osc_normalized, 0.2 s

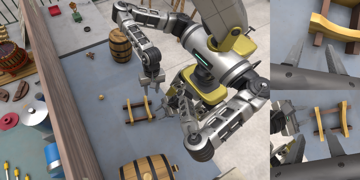R 328 -40 1049, 5 20 -98, 96 -29 -2, 42. L 301 18 844, 55 -17 -82, -29 -96 1, 45. Base. Camera 578 248 1708, -24 -44 -86, -87 50 -1

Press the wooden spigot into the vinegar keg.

[0.004, 0.005, 0.000, 0.000, 0.000, 0.000, 0.23, -0.002, 0.008, 0.000, 0.000, 0.000, 0.000, 0.18, -0.041, 0.000, 0.082]
